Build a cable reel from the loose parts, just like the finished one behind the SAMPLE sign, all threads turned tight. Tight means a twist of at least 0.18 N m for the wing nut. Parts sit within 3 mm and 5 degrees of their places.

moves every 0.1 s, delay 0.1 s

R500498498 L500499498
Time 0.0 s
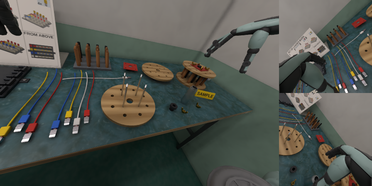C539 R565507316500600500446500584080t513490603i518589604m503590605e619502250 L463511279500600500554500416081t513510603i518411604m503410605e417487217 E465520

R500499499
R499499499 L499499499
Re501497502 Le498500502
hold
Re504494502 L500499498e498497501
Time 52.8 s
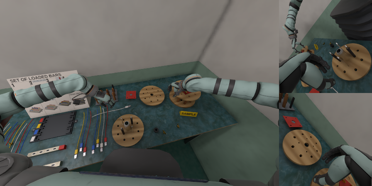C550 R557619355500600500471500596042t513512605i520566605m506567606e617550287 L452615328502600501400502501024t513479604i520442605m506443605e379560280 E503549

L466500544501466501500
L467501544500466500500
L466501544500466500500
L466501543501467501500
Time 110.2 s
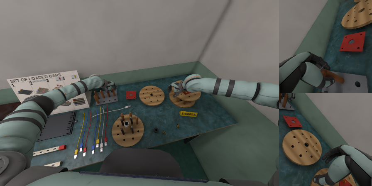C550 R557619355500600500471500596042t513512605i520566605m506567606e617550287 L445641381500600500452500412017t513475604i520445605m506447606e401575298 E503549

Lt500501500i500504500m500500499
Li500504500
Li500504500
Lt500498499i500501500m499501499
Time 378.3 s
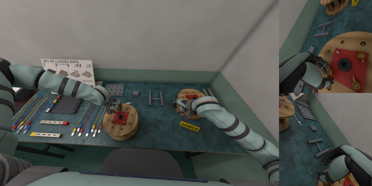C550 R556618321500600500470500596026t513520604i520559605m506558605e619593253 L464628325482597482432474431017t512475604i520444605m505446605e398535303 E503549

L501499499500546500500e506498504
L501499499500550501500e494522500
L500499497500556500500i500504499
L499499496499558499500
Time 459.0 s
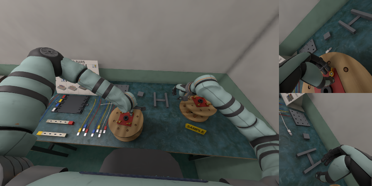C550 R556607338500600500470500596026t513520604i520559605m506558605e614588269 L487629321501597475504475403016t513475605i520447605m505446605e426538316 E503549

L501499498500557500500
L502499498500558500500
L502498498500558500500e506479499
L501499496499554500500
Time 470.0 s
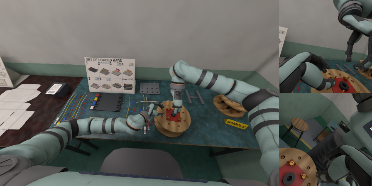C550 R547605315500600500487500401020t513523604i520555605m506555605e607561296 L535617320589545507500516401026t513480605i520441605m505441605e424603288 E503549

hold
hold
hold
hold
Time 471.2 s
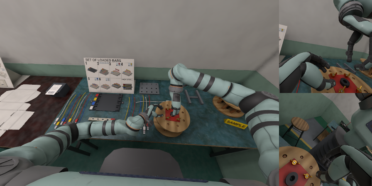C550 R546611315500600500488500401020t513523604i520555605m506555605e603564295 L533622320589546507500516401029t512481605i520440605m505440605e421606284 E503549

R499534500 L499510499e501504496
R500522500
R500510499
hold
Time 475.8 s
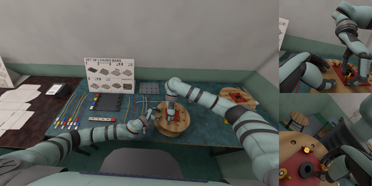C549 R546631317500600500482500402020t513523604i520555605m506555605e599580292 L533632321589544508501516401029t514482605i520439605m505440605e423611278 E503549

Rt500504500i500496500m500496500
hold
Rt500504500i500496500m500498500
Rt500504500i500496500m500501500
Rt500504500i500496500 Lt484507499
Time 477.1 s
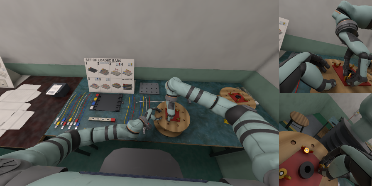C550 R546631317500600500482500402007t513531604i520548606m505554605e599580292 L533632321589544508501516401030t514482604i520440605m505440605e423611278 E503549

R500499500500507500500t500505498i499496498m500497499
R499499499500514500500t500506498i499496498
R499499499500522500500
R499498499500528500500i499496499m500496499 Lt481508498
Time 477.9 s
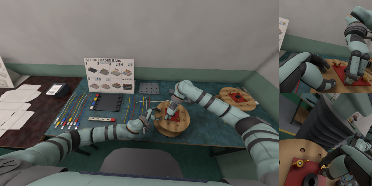C549 R546631316500600500429500430006t510531604i520544605m506555606e607585283 L533632321589544508501516401029t514482604i520439605m505439605e422611278 E503549

R497499500500530500500t506510497
R498499500500525500500 Lt482509498m499501500
R498499500500518501500t505511497i499497499
R498499501500511501500
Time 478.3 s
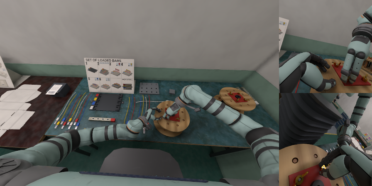C549 R546631316500600500407500463006t507531604i519543605m507556606e613587274 L533632321589544508501516401029t514481604i520439605m506439606e422611278 E503549

R498499502500505500500 L499506500
Lt482510499
hold
Lm499501499
R497499502500503500500
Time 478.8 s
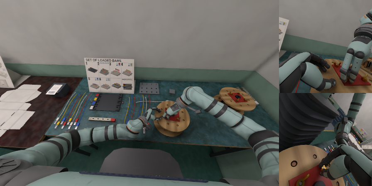C549 R546631316500600500405500469005t506531604i519542604m507556606e614588272 L533632321589544508501516401029t514481605i520440605m506439606e423611278 E503549

R497499502500506500500 Lt482511498
R497499502500512500500
R497499501500520500500 Lt483512498
R496499501500526500500e506507481 Lm499502500
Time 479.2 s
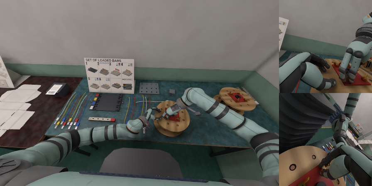C549 R546631316500600500403500478005t506531604i519541604m507556605e615588270 L533632321589544508500516401029t514481605i520439605m505439605e422610278 E503549

R496499501500529500500e505509479
R496499501500529500500 Lt483512498
R496499501500527500500
R496499502501523500500 Lt483513498
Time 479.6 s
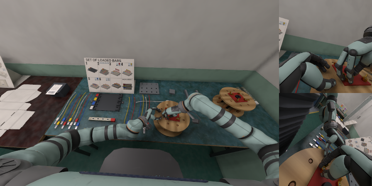C549 R545631315500600499402500522005t503530604i519540604m508555605e617590262 L533632321589544508501516401029t514481604i520439605m505439605e422610278 E503549

R497499502501516500500
R498499502500509500500 L499507500
R498499502500505500500 Lt484513498
hold
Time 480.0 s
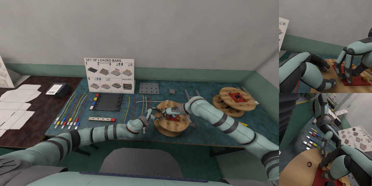C549 R545631315500600499408500540005t501530603i518540604m508555605e618592258 L533632321589544508501516401029t514481604i520439605m505439605e422611278 E503549

hold
hold
R498499502500505500500 Lt490508500
R498500503500510499500 Lt497499500i499503500m500502500
R497500503501517499500 Lt499493499i499505499m500504499
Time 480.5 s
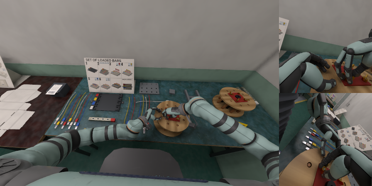C549 R545631315499600499410500543004t500530603i518540604m508555605e618592257 L533632321589544508501516401030t514482604i520439605m505440605e422611278 E503549

R497500503501521499500e493513489 Lt499492499
R498500503500518499500 Lt498494499i500502499
R498500503500514499500 L500506501t497498500i500499500m498504500
Lt498501501
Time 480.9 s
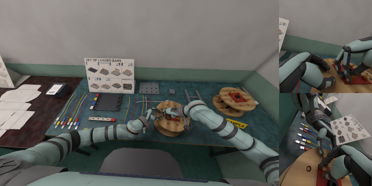C549 R544631315500600499422500563004t499531602i518540604m508555605e616596254 L533633321589545508501517401021t516475603i519444604m507438605e423611278 E503549

L500507501t497503501i500498501m498503500
Lt497504501i500498501
Lt497505500m498502500
R500499502500500500500 Lt497506501i500499500
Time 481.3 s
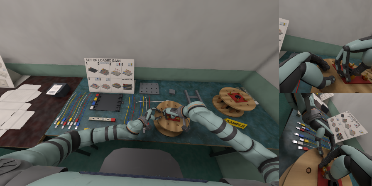C549 R544631315500600500426500567004t497530602i518540604m508554605e616597253 L533633321589544509501518402022t516474603i520442605m508438605e423611278 E503549

hold
R499500502
hold
Rt514512498i500499500m498493498
R499500503500499499500t514509499i501502500m498495498 L500507501i500499500
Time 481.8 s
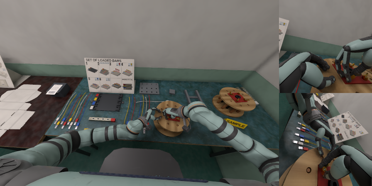C549 R544631315499600500425500566004t498531602i518540604m508554605e616596253 L533633321589544508501517402022t516475603i520441605m508438604e423611278 E503549

R500500504501494499500t514499501i501510501m498499499
R501500504501483499500t514492502i501516502m498503500
R501500504500473499500t513491502i501515502m498504500 Lt496506501
R502500505500466499500t513492502e503487520 Lm497502501
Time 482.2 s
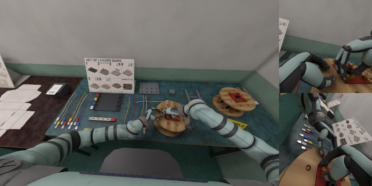C549 R544631316500600500414500551014t502526603i520551605m507555605e618594255 L533633321589544509501518402023t517474603i520440605m508438604e423611278 E503549

R503499504500463500500t513493501i500504500m498502500e498490522
R502499502500466501500t510495500 Lt496506501
R502498501500471500500t506497500m499500500
R502494501500481500500t499501500
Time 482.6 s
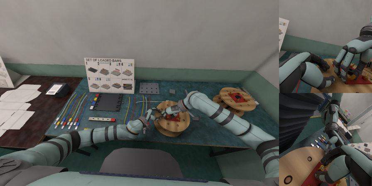C549 R545631316500600501400500502026t517519604i520557605m505559605e617589264 L533633321589544508501517402023t516475603i520440605m508439604e423611277 E503549

R501490502500491500500t496502500m500499500
R500487501500497500500t495503500
R500486500
R500489501499500500500
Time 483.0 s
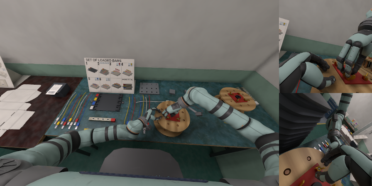C549 R546626317500600501401500488024t514520604i520557605m505558605e617586269 L533633321589544509501517402023t516475603i520440605m508439604e423611277 E503549

R500495501
hold
hold
R507499504500492500500i500499500m500499500
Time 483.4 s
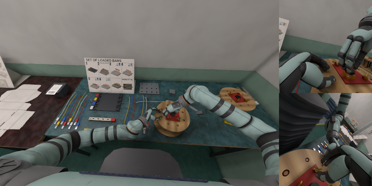C549 R546625317500600500401500488023t513521604i520557605m505558605e618584270 L533633321589544509501517402023t516475603i520440605m508439605e423611277 E503549

R514497510500482500500t500504499i500497499m500497499
R523496517500471500500t500502500i500498500m500498500
R531495522500461499500t500503500
R533495523500459499500t500506499i500497500m500497499
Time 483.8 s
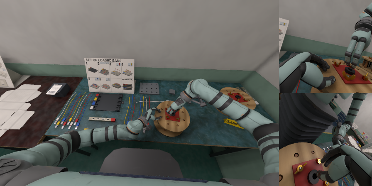C549 R552624321499600500407500463019t513523604i520555605m505556605e616581275 L533633321589544509501518402023t516475603i520440605m508439605e423611277 E503549

R529496521500464499500t500499500i500501500m501500500
R519500513500476499500i500501500m500501500
R509503506500489499500t500497501
R503503502500496499500
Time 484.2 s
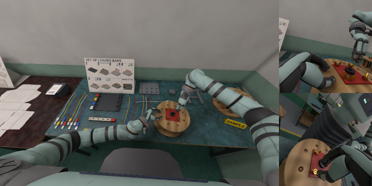C549 R564623329499600500439500421019t513524604i520555605m505555605e611574286 L533633321589544508501517402023t516475603i520440605m508439605e423611277 E503549

hold
L501506500
hold
R500500500500500500500
R500503500500498500500
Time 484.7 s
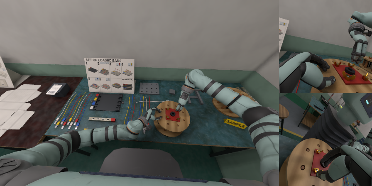C549 R564624329500600500440500420020t513523605i520556605m505556605e610574287 L533633321589544509501517402023t516475603i520440605m508439605e423611277 E503549

R500506500500495500500
R500509501500496500500
R500510501500497500500
R500510500
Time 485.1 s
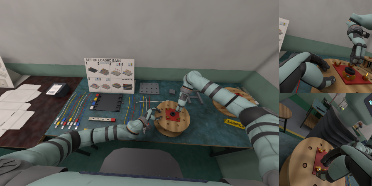C549 R564627329500600500444500417020t513523605i520556605m505556605e608576288 L533633321589544509501517402023t516475603i520440605m508439605e423611277 E503549

R501508499
R501504499
R500501500
hold
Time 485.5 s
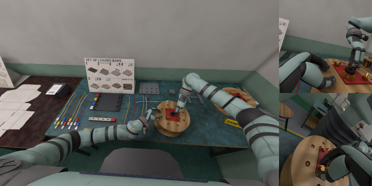C549 R564630329500600500445500416020t513523605i520556605m505556605e607578288 L533633321589544509501517402023t516475603i520440605m508439605e423611277 E503549

hold
Rt500504500i500497500m500498500
Rt500506500i500495500m500495500
hold
Rt500505500i500495500m500495500
Rt500505500i500495500m500495500
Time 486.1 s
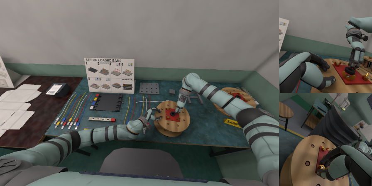C549 R564631329500600500445500416013t513527605i520553605m505553605e607578288 L533633321589544509501517402023t516475603i520440605m508439605e423611277 E503549

Rt500500499i500495500m501500500
Ri500494500
Rt500500499i500494499m500501499
Rt500506499i500499499m499496499
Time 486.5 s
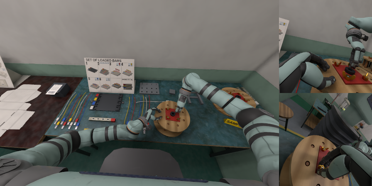C549 R564630329500600500445500416009t513528605i520547606m506551606e607578288 L533633321589544509501517402023t516475603i520440605m508439605e423611277 E503549

Rt501511497i499498498m499494498
R501499500500501500500t501509498i499499499m500496499
R500499500500504500500t501507498
R500499500500509500500t501508498i499498499m500496499
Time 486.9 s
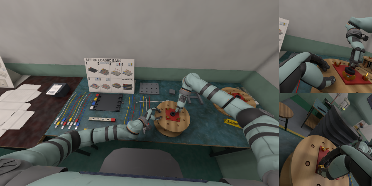C549 R564631329500600500445500417006t513530604i520546605m505550605e607578287 L533633321589544508501517402023t516476603i520440605m508439605e423611277 E503549

R500499500500518500500t501509498i499497499e507507488
R500499500500526500500m500495498
R500499500500530500500
R499499500500531500500t501510497m499493497
